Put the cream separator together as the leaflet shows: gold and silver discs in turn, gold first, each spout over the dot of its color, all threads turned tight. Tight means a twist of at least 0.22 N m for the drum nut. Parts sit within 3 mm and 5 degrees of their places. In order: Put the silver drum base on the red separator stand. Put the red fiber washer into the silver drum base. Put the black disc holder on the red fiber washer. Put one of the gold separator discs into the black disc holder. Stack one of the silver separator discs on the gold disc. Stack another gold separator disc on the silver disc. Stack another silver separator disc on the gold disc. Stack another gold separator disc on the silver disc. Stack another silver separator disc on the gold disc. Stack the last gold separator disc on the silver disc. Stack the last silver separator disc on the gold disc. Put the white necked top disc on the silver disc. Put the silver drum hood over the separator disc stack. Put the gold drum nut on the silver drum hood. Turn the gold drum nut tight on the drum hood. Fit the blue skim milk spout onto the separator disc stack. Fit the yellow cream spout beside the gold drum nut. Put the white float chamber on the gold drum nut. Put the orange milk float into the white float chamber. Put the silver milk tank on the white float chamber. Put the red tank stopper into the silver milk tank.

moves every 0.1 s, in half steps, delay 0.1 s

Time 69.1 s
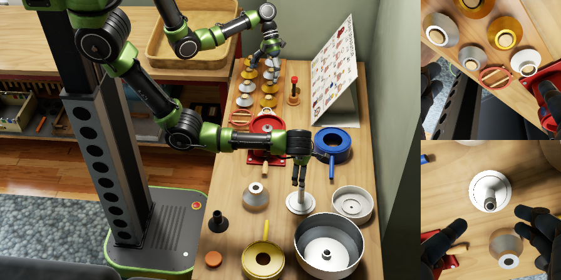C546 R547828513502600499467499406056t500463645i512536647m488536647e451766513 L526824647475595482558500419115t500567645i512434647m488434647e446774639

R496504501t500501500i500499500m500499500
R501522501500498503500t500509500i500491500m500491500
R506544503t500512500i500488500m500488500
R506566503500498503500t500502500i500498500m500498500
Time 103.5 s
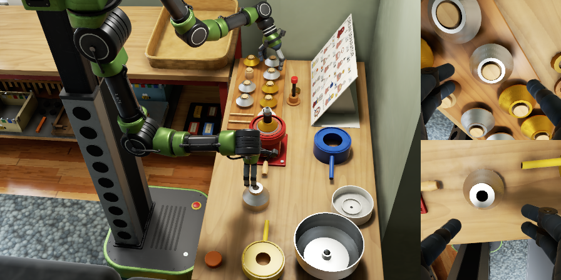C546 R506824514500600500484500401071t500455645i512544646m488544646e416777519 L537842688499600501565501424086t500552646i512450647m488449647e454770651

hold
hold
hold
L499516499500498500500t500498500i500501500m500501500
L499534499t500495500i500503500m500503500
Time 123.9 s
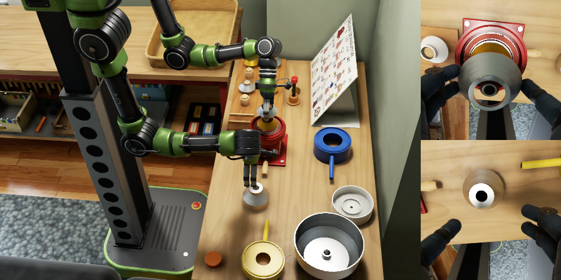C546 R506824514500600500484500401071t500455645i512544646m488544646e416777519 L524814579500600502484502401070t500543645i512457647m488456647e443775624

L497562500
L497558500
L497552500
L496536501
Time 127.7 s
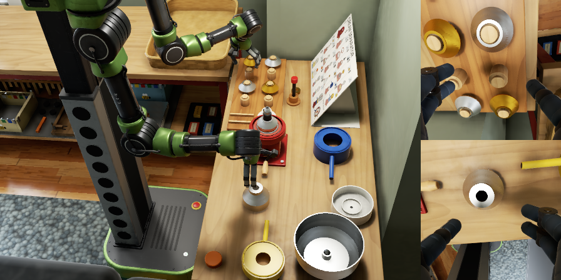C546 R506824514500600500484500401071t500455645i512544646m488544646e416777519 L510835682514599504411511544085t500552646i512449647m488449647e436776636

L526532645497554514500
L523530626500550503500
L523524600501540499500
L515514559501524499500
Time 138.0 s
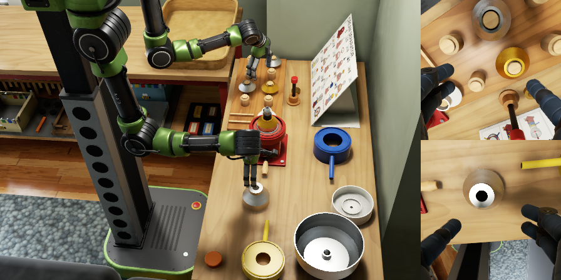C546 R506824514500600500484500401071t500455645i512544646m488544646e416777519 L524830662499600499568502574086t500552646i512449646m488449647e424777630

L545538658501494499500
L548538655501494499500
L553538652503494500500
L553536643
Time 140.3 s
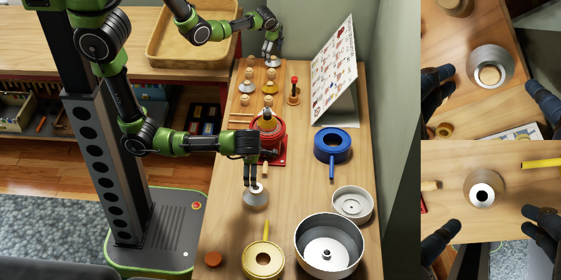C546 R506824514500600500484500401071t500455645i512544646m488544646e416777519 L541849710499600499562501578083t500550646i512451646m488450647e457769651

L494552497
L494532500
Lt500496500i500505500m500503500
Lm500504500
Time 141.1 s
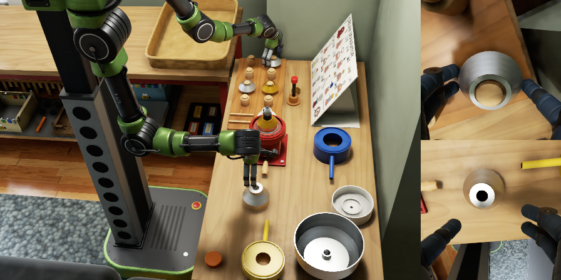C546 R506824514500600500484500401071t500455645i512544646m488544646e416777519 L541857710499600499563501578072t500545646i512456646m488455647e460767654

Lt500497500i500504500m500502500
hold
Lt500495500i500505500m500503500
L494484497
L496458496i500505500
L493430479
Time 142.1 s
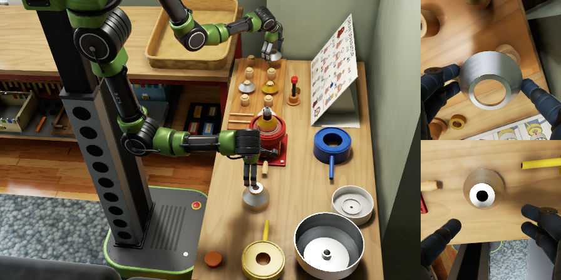C546 R506824514500600500484500401071t500455645i512544646m488544646e416777519 L540841701499600500564501577070t500544646i512456646m488457647e452772647

L478426356
L475434353499506501500
L477438352499506501500
L477444349499506501500
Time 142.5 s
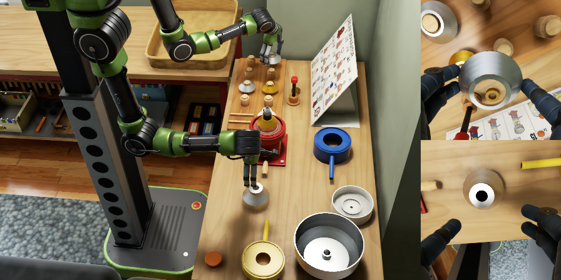C546 R506824514500600500484500401071t500455645i512544646m488544646e416777519 L537829677499600500566500575070t500544646i512456646m488457647e441776637

L477446349499506501500
L476450346497506500500
L476452346497506500500
L476456343497508500500
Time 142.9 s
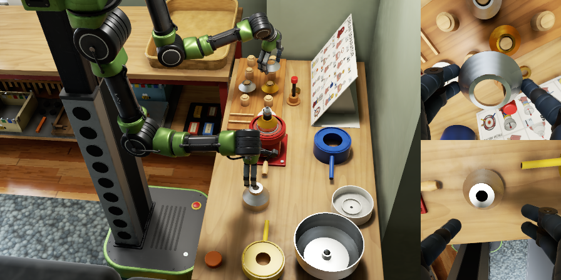C546 R506824514500600500484500401071t500455645i512544646m488544646e416777519 L533819651499600500569501572070t500544646i512456646m488457647e433777632

L476458343499508501500
L476460343
L476462343499506501500
L476464341499506501500
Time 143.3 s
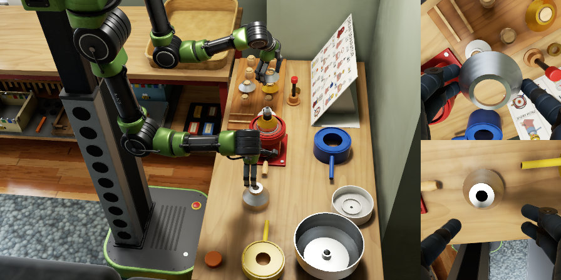C546 R506824514500600500484500401071t500455645i512544646m488544646e416777519 L530811624499600500572501570070t500544646i512456646m488457647e431777629

L476468341499506501500
L476474341499506499500
L476482346500506500500
L480496363
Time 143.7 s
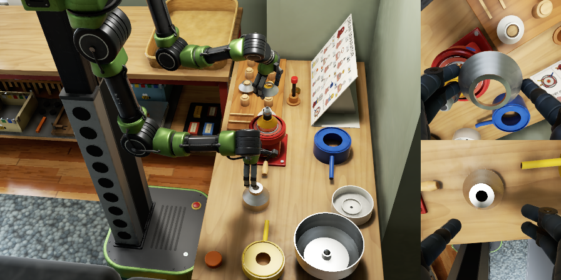C546 R506824514500600500484500401071t500455645i512544646m488544646e416777519 L526806597500600500574500567070t500544646i512456646m488457647e436776625

L483512394499504501500
L486520431
L491516466
hold
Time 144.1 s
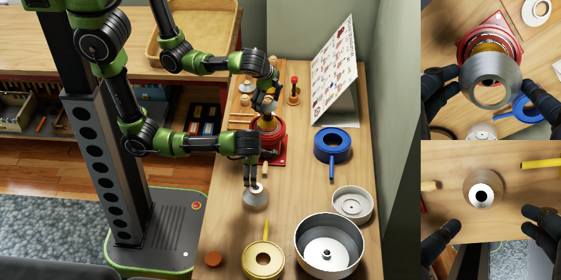C546 R506824514500600500484500401071t500455645i512544646m488544646e416777519 L524807580499600500575501566070t500544646i512456646m488457647e441775619

hold
hold
hold
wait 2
L497502503
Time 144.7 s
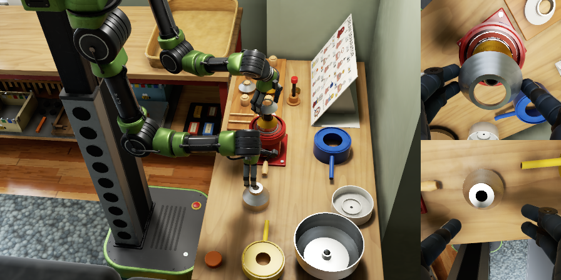C546 R506824514500600500484500401071t500455645i512544646m488544646e416777519 L524808579499600499575501566070t500544646i512456646m488457647e441775619

hold
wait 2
L499524501
L499546501
L499566501
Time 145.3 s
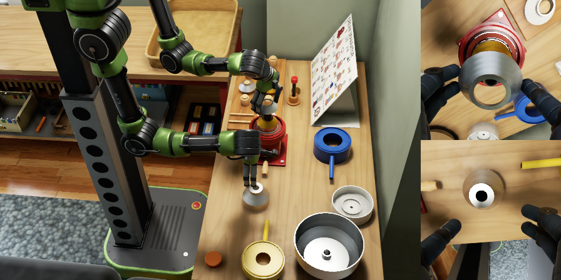C546 R506824514500600500484500401071t500455645i512544646m488544646e416777519 L524809579499600499575501566070t500544646i512456646m488457647e441775619

L499572501
L497572503
L496564501
L496544501
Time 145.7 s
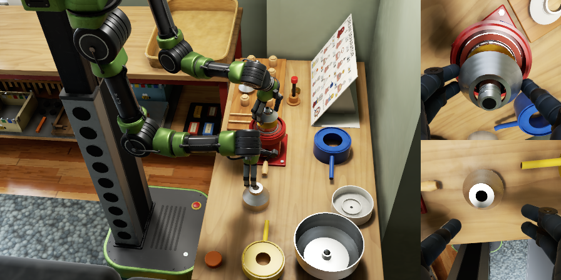C546 R506824514500600500484500401071t500455645i512544646m488544646e416777519 L524820580498600500575501566070t500544646i512456646m488457647e439775620

hold
hold
hold
hold
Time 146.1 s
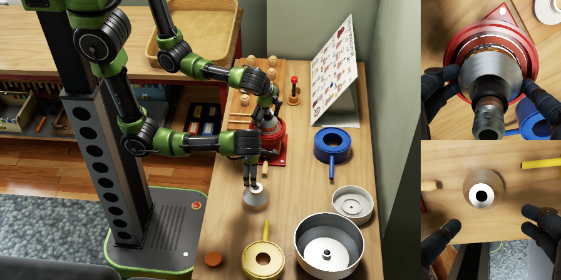C546 R506824514500600500484500401071t500455645i512544646m488544646e416777519 L524826580499600499575501566070t500544646i512456646m488457647e439776620

Lt500497500i500503500m500502500
L497502500500502500500t500499500i500501500m500501500
Lt500501500i500499500m500499500
L497498503500500500500t500503500i500497500m500497500
L490484516t500504500i500496500m500496500
L482470538t500506500i500494500m500494500
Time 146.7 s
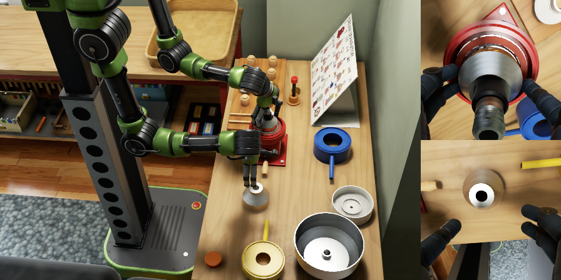C546 R506824514500600500484500401071t500455645i512544646m488544646e416777519 L524825580499600499576501565074t500546646i512454647m488455647e439776620

L470474577t500505500m500495500
L461486615
L461502643
L468512656
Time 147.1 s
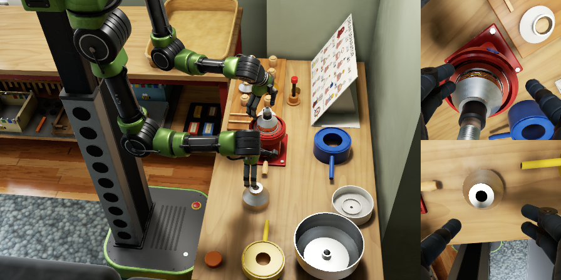C546 R506824514500600500484500401071t500455645i512544646m488544646e416777519 L520821593499600499576502565084t500551646i512450647m488450647e432777626

L484520660
L495526660
L511532658
L522536658
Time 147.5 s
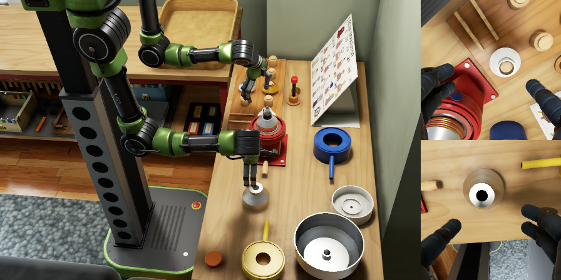C546 R506824514500600500484500401071t500455645i512544646m488544646e416777519 L517825621498600499576502565085t500551646i512449647m488450647e419777632

L536540655
L546544651
L556550643
L563554631
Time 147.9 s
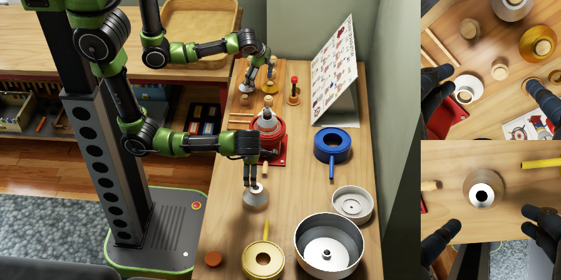C546 R506824514500600500484500401071t500455645i512544646m488544646e416777519 L523831647498600499576502565085t500551646i512449647m488450647e420777630

L558558604
L548556574
L526540542
hold
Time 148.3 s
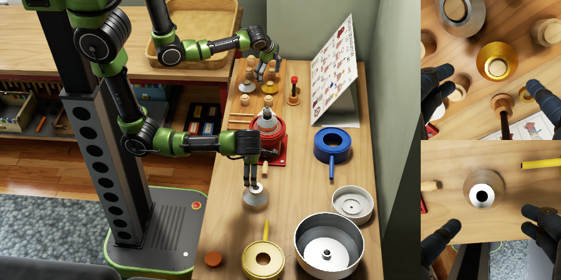C546 R506824514500600500484500401071t500455645i512544646m488544646e416777519 L533841664498600499576502566085t500551646i512449647m488450647e432777632

L501506504
hold
hold
hold
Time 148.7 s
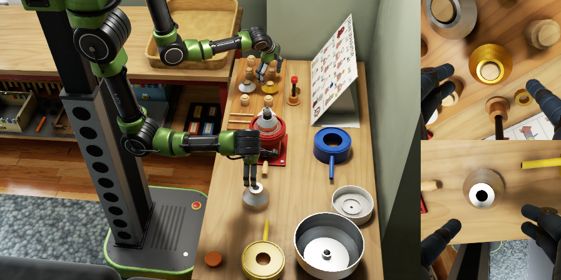C546 R506824514500600500484500401071t500455645i512544646m488544646e416777519 L534842665499600499576501566085t500551646i512449647m488450647e434777633

hold
L499516499i500501500
L499534499499498499500t500497500i500503500m500502500
L499554499t500499500i500501500m500501500
L497566500t500497500i500503500m500502500
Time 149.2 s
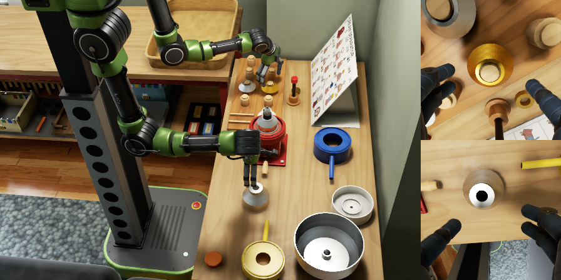C546 R506824514500600500484500401071t500455645i512544646m488544646e416777519 L534846665499600499575501566083t500550646i512451647m488450647e435777633

L497564500t500501500i500499500m500500499
L497556500i500499500
L497534500i500499500m500499500
Lt500496500i500505500m500505500
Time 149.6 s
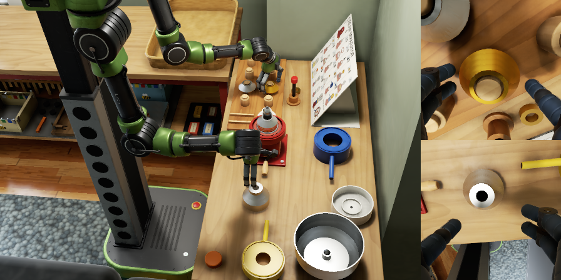C546 R506824514500600500484500401071t500455645i512544646m488544646e416777519 L534856665499600499575502566083t500550646i512451647m488451646e437776634

hold
L497502500500502500500i500505500m500505500
Lt500496500i500504500m500504500
Lt500498500i500502500m500502500
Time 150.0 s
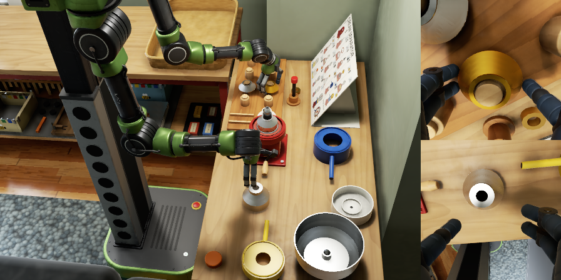C546 R506824514500600500484500401071t500455645i512544646m488544646e416777519 L534857665499600499575501566074t500547646i512456647m488455646e437776634

L497500500t500496500i500504500m500504500
hold
Lt500495500m500504500
hold
Li500504500m500504500
L497496500
L497474500
L496446496
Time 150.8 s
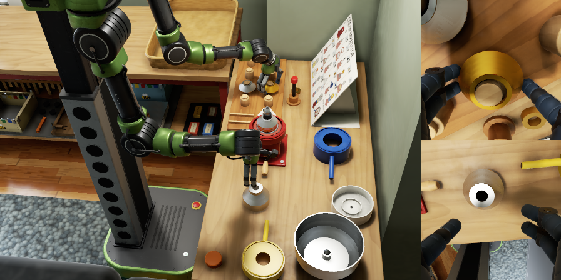C546 R506824514500600500484500401071t500455645i512544646m488544646e416777519 L534857665499600499576501565070t500545646i512457647m488457647e437776634

L494414472
L489394442
L486390411
L483394389
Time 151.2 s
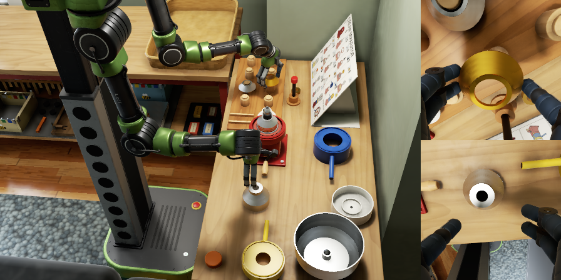C546 R506824514500600500484500401071t500455645i512544646m488544646e416777519 L533842659499600499576501566070t500545646i512457647m488457647e433777632

L481404376
L481412367
L481420362
L479426357
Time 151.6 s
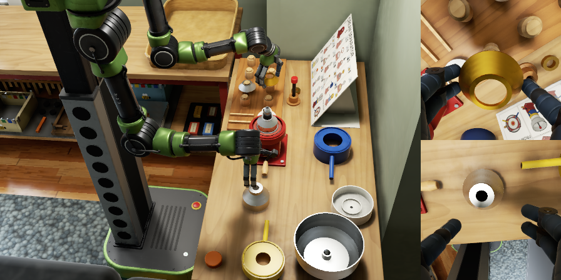C546 R506824514500600500484500401071t500455645i512544646m488544646e416777519 L531826638500600499576501566070t500545646i512457647m488457647e428777631

L479430355
L479434352
L481438350
L481444348
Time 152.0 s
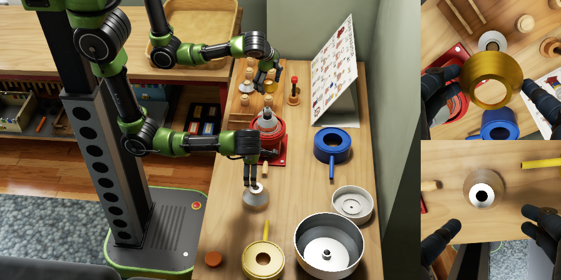C546 R506824514500600500484500401071t500455645i512544646m488544646e416777519 L528814613499600499576501566070t500545646i512457647m488457647e430777629

L479454349
L479468355
L483490380
L487512412
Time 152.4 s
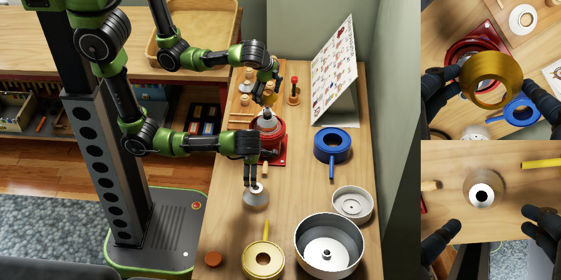C546 R506824514500600500484500401071t500455645i512544646m488544646e416777519 L525806588499600499576501566070t500545646i512457647m488457647e438776623

L491518452
hold
hold
hold
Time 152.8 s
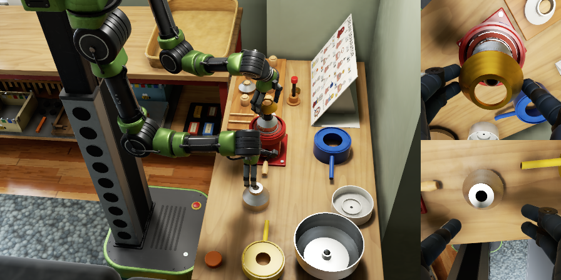C546 R506824514500600500484500401071t500455645i512544646m488544646e416777519 L524808579499600499575501566070t500545646i512457647m488457647e441775619

hold
L500522500501500501500
L500544500
L500562500
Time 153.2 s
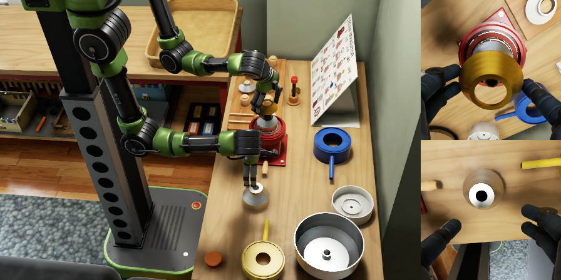C546 R506824514500600500484500401071t500455645i512544646m488544646e416777519 L524810579499600499575502566070t500545646i512457647m488457647e441775619

L499568501
L497568503500500500500
L497562503
L496542501
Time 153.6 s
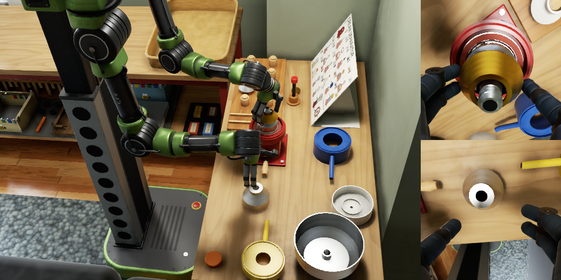C546 R506824514500600500484500401071t500455645i512544646m488544646e416777519 L524821579498600500575502566070t500545646i512457647m488457647e440775620

L496522501
Lt500497500i500503500m500504500
Lt500499500i500501500m500501500
hold
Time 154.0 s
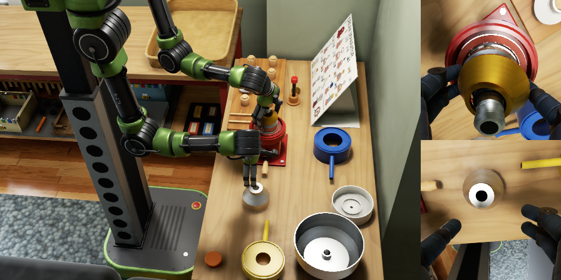C546 R506824514500600500484500401071t500455645i512544646m488544646e416777519 L524824579498600500575502566064t500542646i512460647m488461647e439775620

hold
L497504503t500499500
L499502504
hold
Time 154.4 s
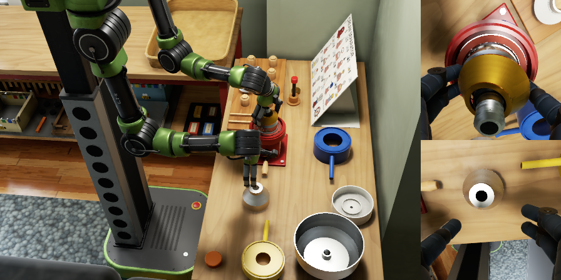C546 R506824514500600500484500401071t500455645i512544646m488544646e416777519 L524824579498600500575502566065t500542646i512460647m488460647e439775620

Li500501500
Lt500499500i500501500
L497502503500502500500t500501500i500499500m500499500
Lt500503500i500498500m500498500
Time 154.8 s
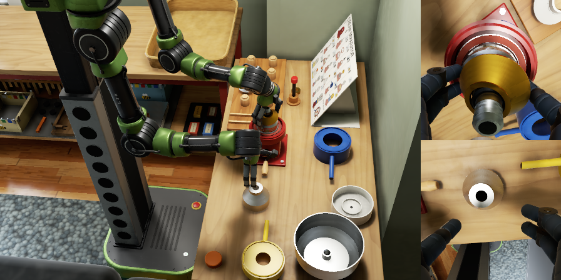C546 R506824514500600500484500401071t500455645i512544646m488544646e416777519 L524824579498600500576502566065t500542646i512459646m488460646e439775620

L497502503500500500500t500504500i500497500m500496500
Lt500505500i500496500m500495500
Lt500508500i500491500m500490500
Lm500493500
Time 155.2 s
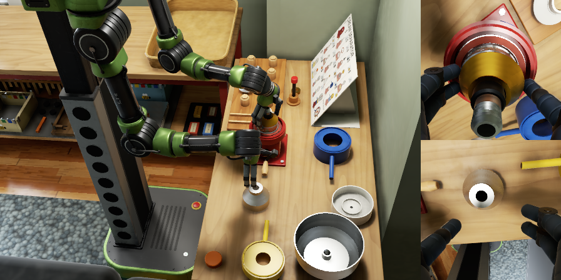C546 R506824514500600500484500401071t500455645i512544646m488544646e416777519 L524825580498600500576502565075t500547646i512456647m488455647e439776620

Lt500504500i500495500
hold
hold
L486486517500492500500
L472476537500482500500
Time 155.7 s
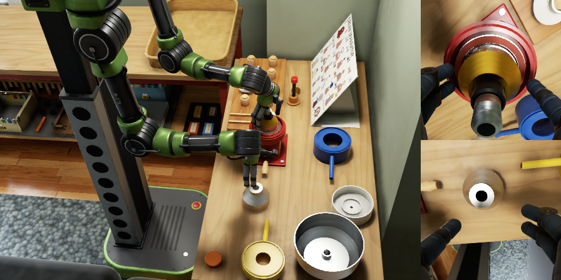C546 R506824514500600500484500401071t500455645i512544646m488544646e416777519 L524824580498600500576502566086t500552646i512449647m488450647e439775620

L450482574500468500500
L432500607500454500500
L426516634500440500500
L429528648500432500500
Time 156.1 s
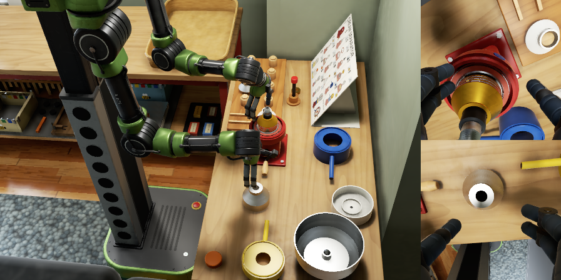C546 R506824514500600500484500401071t500455645i512544646m488544646e416777519 L516822593498600499561502579086t500552646i512449647m488449647e433777626

L440534651501428499500
L449538651503428500500
L460540651503426500500
L470544655501426501500
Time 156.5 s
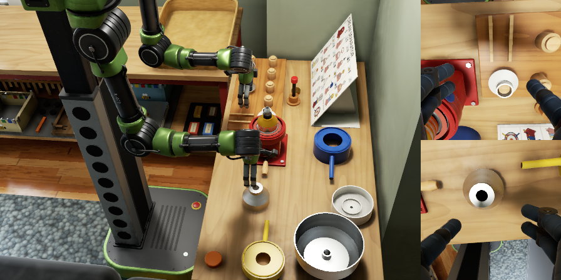C546 R506824514500600500484500401071t500455645i512544646m488544646e416777519 L506827619499600498523502597086t500552646i512449647m488449647e419777633

L481546657501426499500
L494548659501428499500
L508548658503430500500
L519548652503436500500
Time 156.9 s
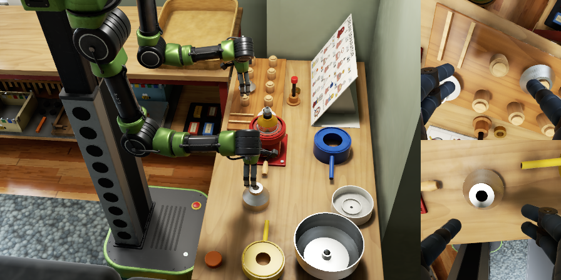C546 R506824514500600500484500401071t500455645i512544646m488544646e416777519 L503835645500600497479503598086t500552646i512449647m488449647e416777631

L527542633503448500500
L528534606503460500500
L521520565503476500500
L509510531
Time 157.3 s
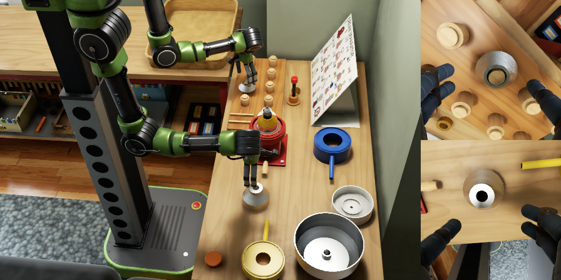C546 R506824514500600500484500401071t500455645i512544646m488544646e416777519 L508842667500600498451502587086t500552646i512449647m488449647e428777631

hold
hold
hold
hold
